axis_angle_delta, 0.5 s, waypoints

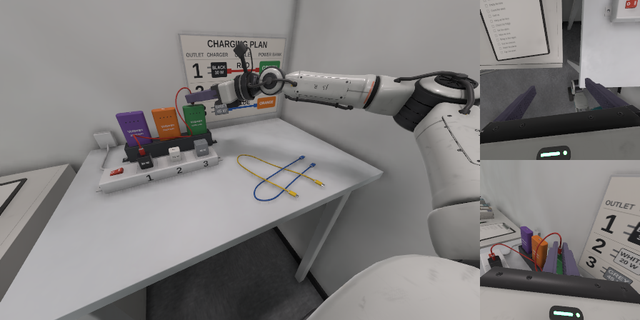R 673 -199 170, 79 57 -23, 59 -81 1, 11. L 400 281 135, 0 0 -100, 0 -100 0, 128. Base. Head -32 34. Camera 145 -47 290, 70 -44 -56, -53 -85 0

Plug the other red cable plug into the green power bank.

right position: 0.0 0.0 -1.5; rotation: -0.50 0.86 -0.03 1.5; gripper: 0.0
left position: 0.0 0.0 0.0
base: 0.0 0.0 0.0
